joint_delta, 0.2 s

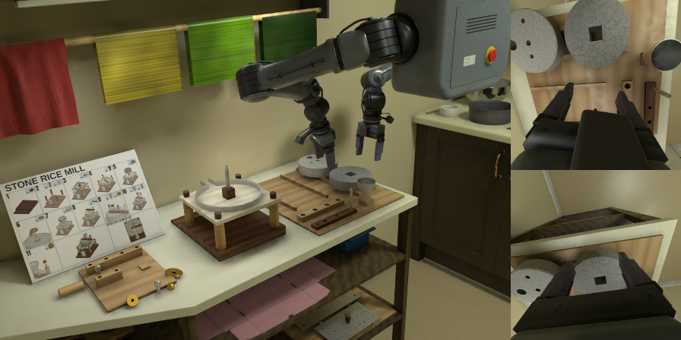R joints 72 34 -105 105 -63 -18 64, 385 -118 115, -1 12 -99, -100 -5 0, 80. L joints 69 42 -99 114 -58 -22 48, 383 105 153, 9 -26 -96, -95 26 -16, 80. Torso joints 719. Base. Camera -802 1198 776, 77 -51 -37, -57 -82 -6

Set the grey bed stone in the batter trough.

R500499499499500500499500 L489401507420411511691500 B500500500
